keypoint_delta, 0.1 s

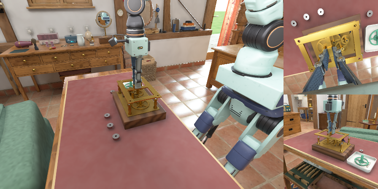R -23 274 554, 0 100 -1, -35 1 94, 15. Base. Camera 428, -1 52 86, 100 1 0

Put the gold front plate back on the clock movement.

R495499515497500509503500493
